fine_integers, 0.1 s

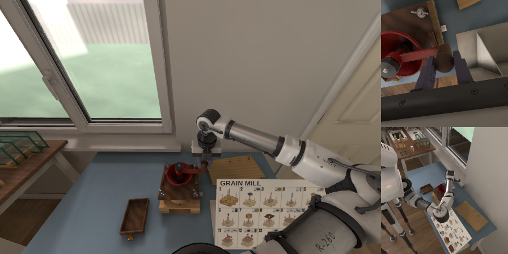R 621 23 257, 0 0 -100, 18 -98 0, 30. Base. Camera 256 16 725, 79 15 -60, 18 -98 0
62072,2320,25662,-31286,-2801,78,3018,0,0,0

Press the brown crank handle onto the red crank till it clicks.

62071,2320,25062,-31287,-2806,63,39,-6,15,0
